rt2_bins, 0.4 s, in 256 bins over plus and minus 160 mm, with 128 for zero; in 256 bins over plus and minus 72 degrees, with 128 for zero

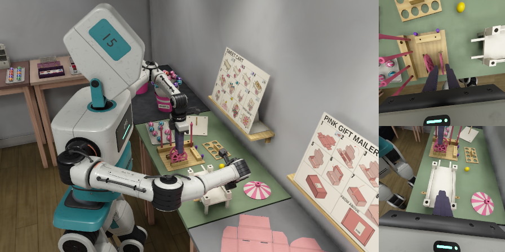R 488 33 126, -29 57 -77, 89 46 0, 0. L 304 301 100, 0 0 -100, 46 -89 0, 24. Base. Camera 481 -1050 1054, -8 85 -52, 99 10 1

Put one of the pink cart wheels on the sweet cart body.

0 128 128 128 128 128 128 254 128 128 121 128 128 128 255 128 128 128
